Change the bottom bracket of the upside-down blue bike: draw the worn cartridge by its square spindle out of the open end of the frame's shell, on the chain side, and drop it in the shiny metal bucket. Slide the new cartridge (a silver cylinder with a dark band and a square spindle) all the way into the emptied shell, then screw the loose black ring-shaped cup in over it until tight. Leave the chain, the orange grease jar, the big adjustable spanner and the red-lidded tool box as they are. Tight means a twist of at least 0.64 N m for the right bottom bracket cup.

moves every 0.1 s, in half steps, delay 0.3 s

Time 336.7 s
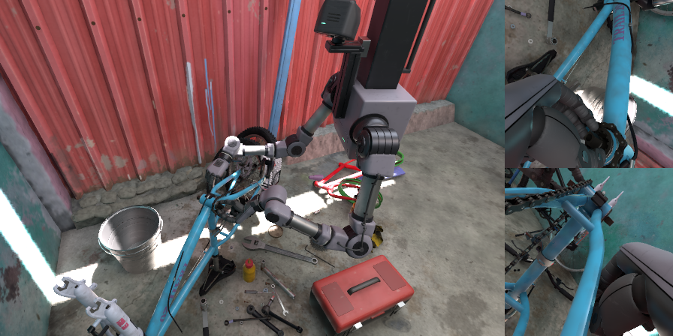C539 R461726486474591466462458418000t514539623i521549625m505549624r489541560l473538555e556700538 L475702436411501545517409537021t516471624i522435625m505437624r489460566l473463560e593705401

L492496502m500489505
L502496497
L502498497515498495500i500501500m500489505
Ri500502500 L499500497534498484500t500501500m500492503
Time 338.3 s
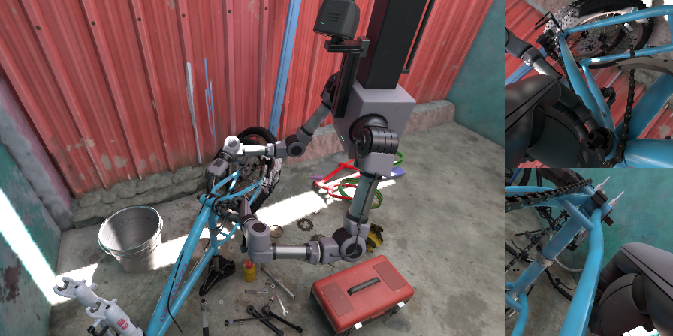C539 R461726486474590466462458417000t514539623i521549625m505549624r489541560l473538555e556701538 L476701435410501544456487411021t515471624i522435625m505435626r489460566l473463560e585702398

Ri500503500 L502502501593498454500
Ri500503500 L502502501591498456500
Ri500503500 L502502501593498454500
Ri500502500 L501504503593500454500
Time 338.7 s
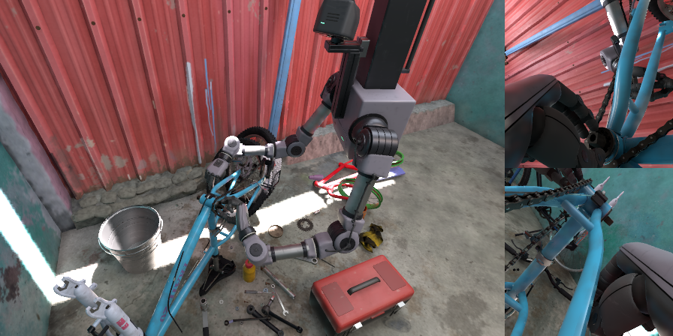C539 R460726486474590466462458417000t514539623i521549625m505549624r489541560l473538555e556701538 L476701435410500545462553424021t515471624i522435625m505435626r489460566l473463560e585706406

L501502503593498454500
L502500501594498453500
Ri500503500 L503502502591498456500
Ri500503500 L503502502589498457500
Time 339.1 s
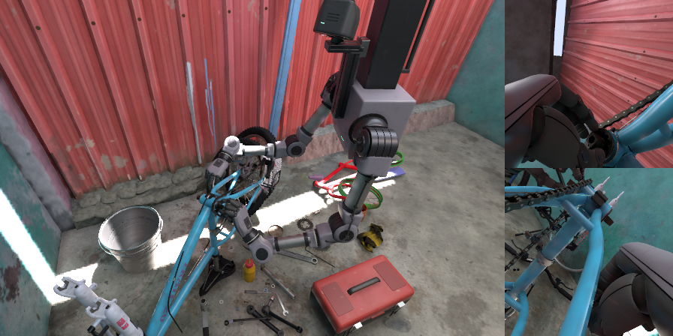C539 R460726486474590466462458417000t514539623i521549625m505549624r489541560l473538555e556701538 L475701435411500545495599489021t515471624i522435625m505435626r489460566l473463560e591711425

Ri500503500 L503500502556498471500
Ri500503500 L502500501521498489500
Ri500502500 L496498500
Ri500502500 L492498502
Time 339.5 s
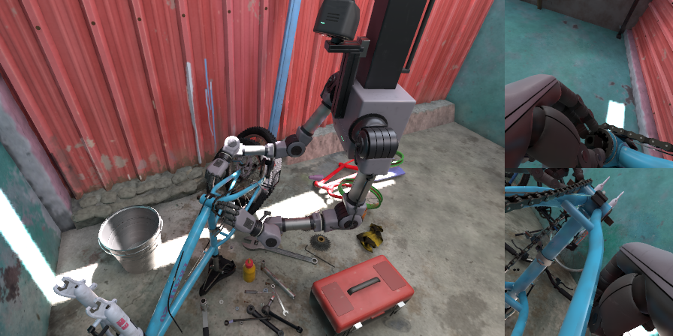C539 R461726486474590466462458417000t514539623i521549625m505549624r489541560l473538555e556701538 L476702436411500545523586545021t515471624i522435625m505435626r489460566l473463560e600712439

L489500507
Ri500503500 L485500509494500501500t500499500
Ri500503500 L483500508463500517500m500499501
Ri500503500 L483500508424500535500
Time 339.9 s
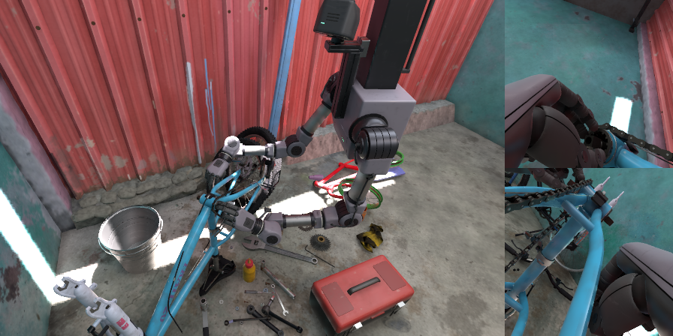C539 R461726486474590466462458417000t514539623i521549625m505549624r489541560l473538555e556701538 L475701436410500544523585547021t515472624i522435625m505436624r489460566l473463560e599712440

Ri500503500 L483498508403500545500
Ri500503500 L483500508398502549500m500498502
Ri500503500 L483500508398502549500t499499500
Ri500503500 L483500508402502547500
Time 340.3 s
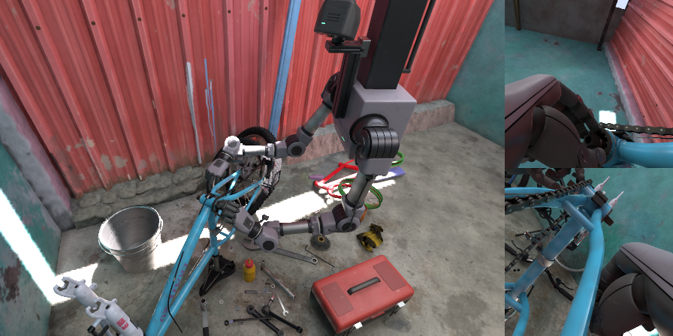C539 R461726485474590466462458418000t514539623i521549625m505549624r489541560l473538555e556700538 L475701436410500543502600504021t516471624i522435625m505436624r489460566l473463560e592712429

Rt500503499i500503500 L483500508402500547500m500497503
Ri500503500 L481500507399500548500t499499500
Ri500503500 L481500507399500548500i500501500
Ri500503500 L481498507402500547500m500496503
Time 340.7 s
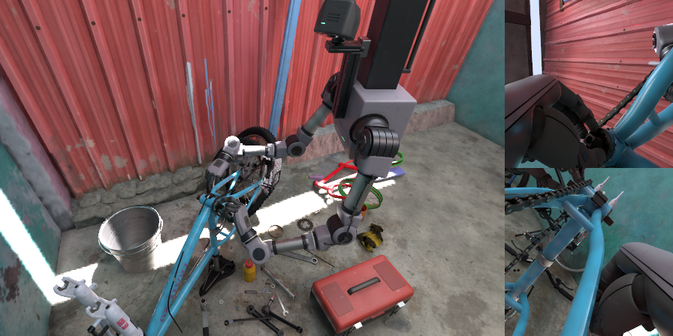C539 R461726486474590466462458418000t514539623i521549625m505549624r489541560l473538555e556700538 L475701436410499544469571437021t515471624i522435625m505436624r489460566l473463560e584708414

Ri500503500 L481498507401500549500
Ri500503500 L482498505399500548500m500495504
Ri500503500 L482498505401500549500
Ri500503500 L481498507401500549500m500494504
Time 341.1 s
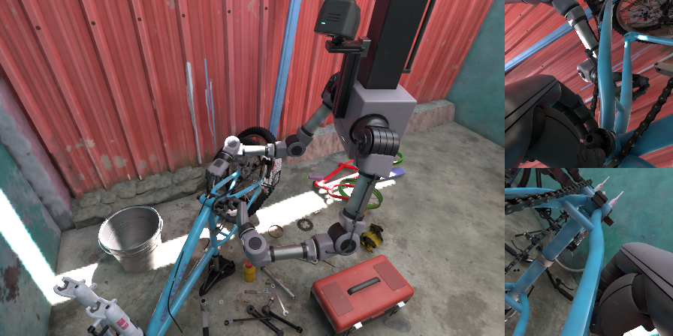C539 R461726486474590466462458418000t513539623i521549625m505549624r489541560l473538555e556700538 L475702436410500545456496411020t515472625i522435625m505437624r489460566l473463560e583703401

Rt501504499i500503500 L481498507403500550500
Ri500503500 L482496505403500550500m500493504
Ri500503500 L481496507403498550500t499497499i500499500m500492504
Ri500503500 L481496507401498549500m500492505
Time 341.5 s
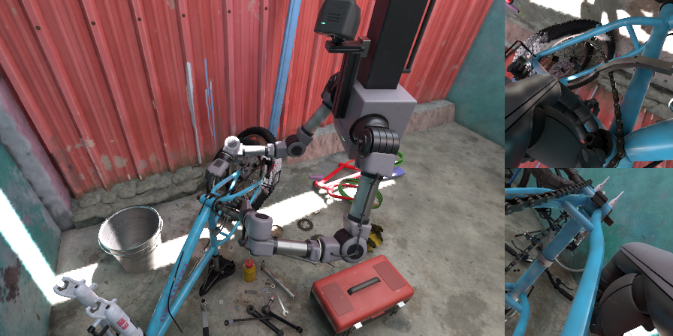C539 R461726485474590466462458418000t513539623i521549625m505549624r489541560l473538555e556700538 L475702436411500545471424442020t515472625i522436625m505438624r489460566l473463560e586700393

Ri500503500 L481496507400500550500m500491505
Ri500503500 L481494507409500547500
Ri500503500 L483494508440498531500t500497500m500490505
Ri500503500 Lt500497500m500489505
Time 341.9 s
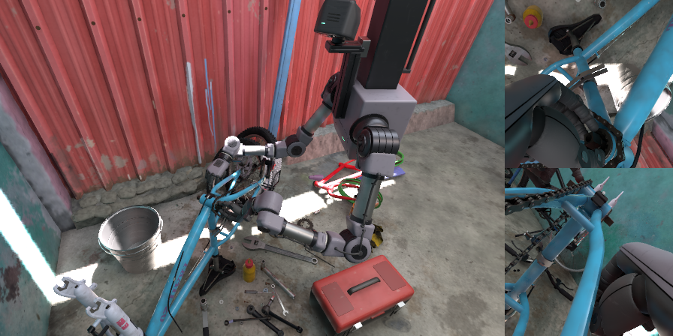C539 R461726485474590466462458418000t514539623i521549625m505549624r489541560l473538555e556700538 L475702436411501545505401512021t514472624i522435625m505438624r489460566l473463560e590703397

Ri500502500 L483494508495500504500
Ri500502500 Lm500488505
hold
Ri500503500 L484496507
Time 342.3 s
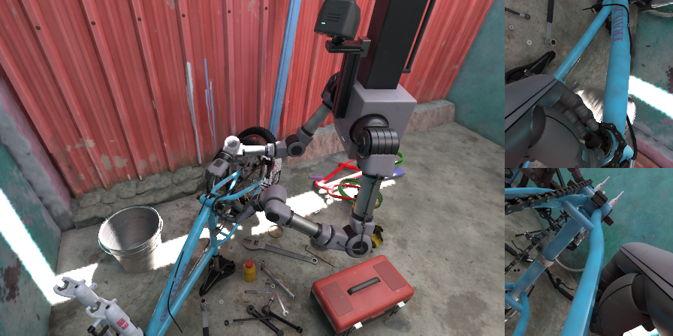C539 R461726485474590466462458418000t514539623i521549625m505549624r489541560l473538555e556700538 L475702436410501545517409537019t515471624i522435625m505437624r489460566l473463560e593706402

Ri500503500 L492496502t500499500m500488506
Ri500503500 L502496497502498501500
Ri500502500 L503498495516498493500t501501500m500488505
Ri500502500 L498500499535500486500
Ri500502500 L498500499559500473500t500502500m500504498
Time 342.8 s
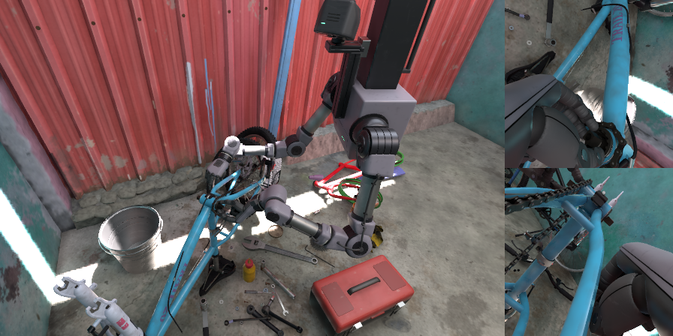C539 R461726486474590466462458417000t514539623i521549625m505549624r489541560l473538555e556700538 L475702436411501545517409537019t515470624i522435625m505436625r489460566l473463560e593705401

Ri500502500 L503502499579500460500m500508496
Ri500502500 L501500498590500455500m500509496
L501500498593502454500
L501500498591502456500m500503499
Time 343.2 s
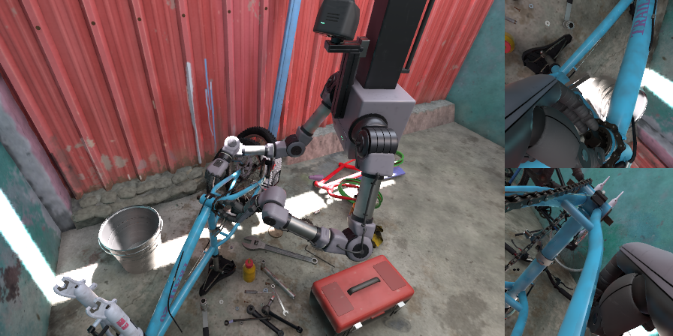C539 R461726486474590466462458417000t514539623i521549625m505549624r489541560l473538555e556701538 L475701436410500544502400504024t515471624i522435625m505428629r489460566l473463560e590701393

Ri500503500 L501500498591500456500m500502499
Ri500503500 L500500500593500454500
Ri500503500 L500502500591500456500
Ri500503500 L500502500591498456500
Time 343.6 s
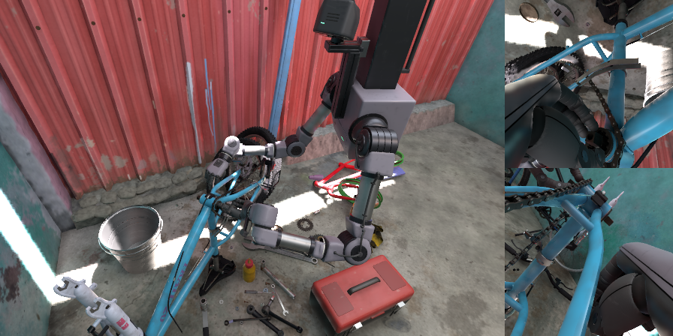C539 R461726486474590466462458417000t514539623i521549625m505549624r489541560l473538555e556701538 L475701436410501544470426439021t515471624i522435625m505435626r489460566l473463560e587700392

Ri500503500 L502502501594498455500
Ri500503500 L502502501594500455500
Ri500503500 L502502501591500456500
Ri500502500 L502502501593498454500
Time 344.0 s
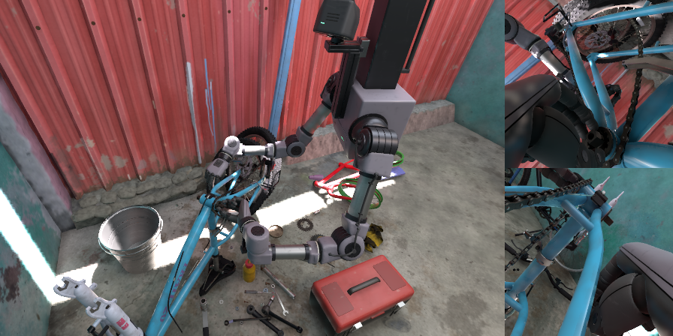C539 R461726486474590466462458417000t514539623i521549625m505549624r489541560l473538555e556701538 L475701435410501544456497410021t515471624i522435625m505435625r489460566l473463560e584704401

L502502501593498454500
L502502504593498454500
L502502504593498454500
Ri500503500 L502502501591498456500
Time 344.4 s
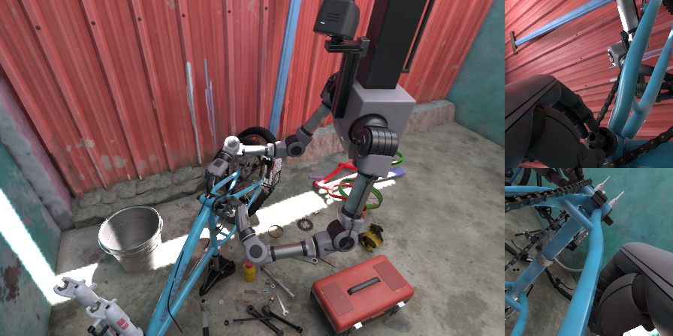C539 R460726486474590466462458417000t514539623i521549625m505549624r489541560l473538555e556701538 L475701435410500545465561429021t515471624i522435625m505435625r489460566l473463560e585707410

Ri500503500 L502502501594498455500
Ri500503500 L503502502593498454500
Ri500503500 L503500502587500455500
Ri500502500 L503500502559500471500
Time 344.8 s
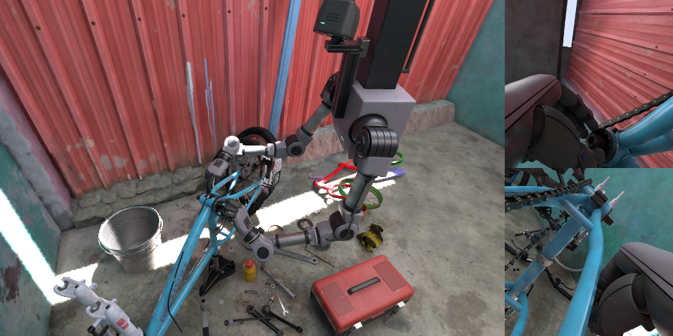C539 R461726486474590466462458417000t514539623i521549625m505549624r489541560l473538555e556701538 L475701435410500544499600497021t515471624i522435625m505435625r489460566l473463560e593712429

Ri500502500 L502500501
Ri500502500 L496498500
Ri500502500 L492498502500498500500
L489500507
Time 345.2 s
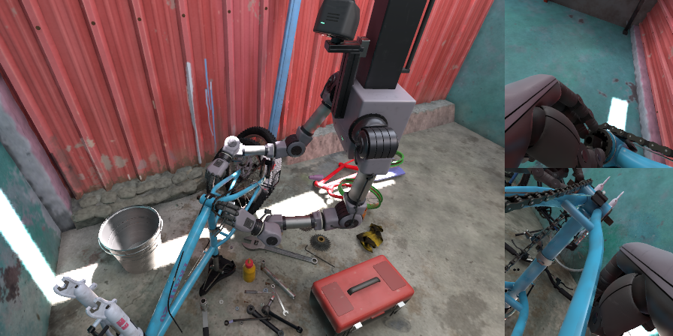C539 R461726486474590466462458417000t514539623i521549625m505549624r489541560l473538555e556701538 L475702436411500545524585547021t515471624i522435625m505435625r489460566l473463560e600712439

Ri500503500 L485500509494500501500m500499501
Ri500503500 L483500508462500519500
Ri500503500 L483500508424500538500m500499502
Ri500502500 L483500508405500546500
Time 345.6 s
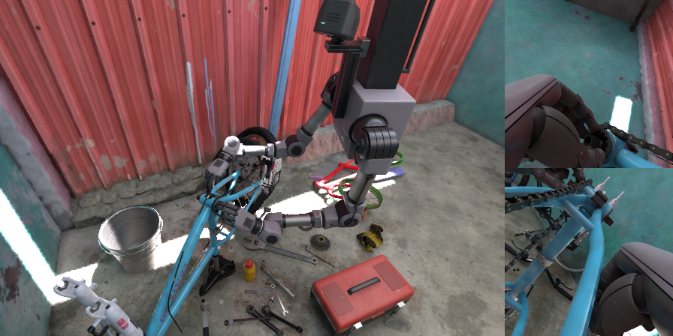C539 R461726485474590466462458417000t514539623i521549625m505549624r489541560l473538555e556700538 L475701436410500544523585547021t515471624i522435625m505436624r489460566l473463560e598712440

Ri500502500 L483500508400500546500i500501500
Ri500503500 L483500508400502546500t499499500m500498502
Ri500503500 L483500508400502546500
Ri500503500 L483500508402500547500
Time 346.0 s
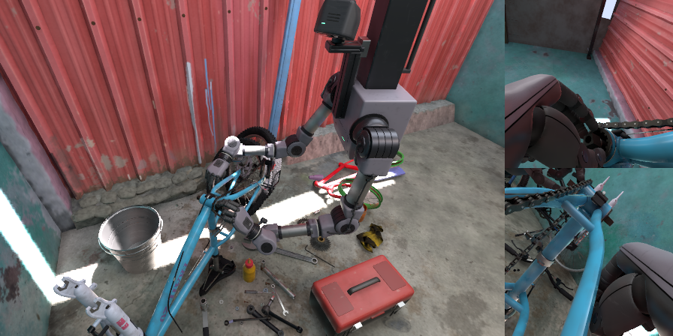C539 R461726485474590466462458418000t514539623i521549625m505549624r489541560l473538555e556700538 L475701436410499544496600494021t516471624i522435625m505436624r489460566l473463560e589711425

Ri500503500 L483500508402500547500m500497503
Ri500503500 L481500507402500547500
Ri500503500 L481500507402500547500m500496503
Ri500503500 L481500507402500547500
